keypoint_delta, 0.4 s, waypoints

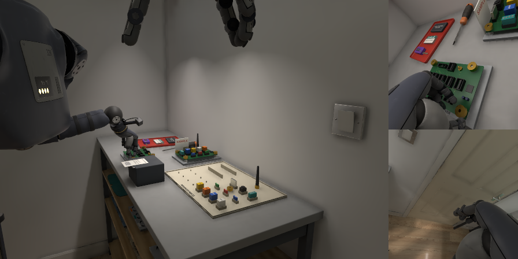R -10 -39 303, 0 100 0, 100 0 6, 96, tips 15 -12 123, 21 106 124, 4 106 125, -13 107 122, -28 104 102. L -277 362 1125, 1 100 -1, -24 0 -97, 15, tips 15 -25 124, 15 -68 126, 6 -43 73, -10 -40 63, -21 -39 58. Base. Camera 414, 0 21 98, 100 0 0

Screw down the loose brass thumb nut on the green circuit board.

R501500501 L500501500526501500471501502t500500500i500501499m500499501r500500503l500500501 B500500500
